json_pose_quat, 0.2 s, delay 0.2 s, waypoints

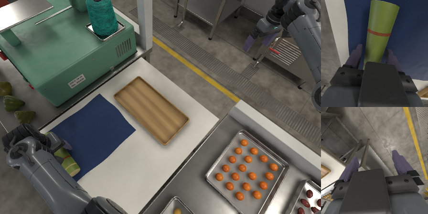R 537 -395 192, 0 0 -100, 0 -100 0, 94. L 414 518 28, 0 0 -100, 41 -91 0, 66. Base. Camera 163 219 714, 40 -19 -90, -36 -93 4
{"right": {"position": [0.537, -0.395, 0.192], "rotation": [0.000, -1.000, 0.000, 0.000], "gripper": 0.094}, "left": {"position": [0.414, 0.518, 0.028], "rotation": [0.002, -0.977, -0.211, -0.001], "gripper": 0.066}, "base": [0.000, 0.000, 0.000]}

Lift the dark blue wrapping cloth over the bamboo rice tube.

{"left": {"position": [0.401, 0.546, 0.071], "rotation": [-0.001, -0.977, -0.211, 0.002], "gripper": 0.034}, "base": [0.000, 0.001, 0.001]}
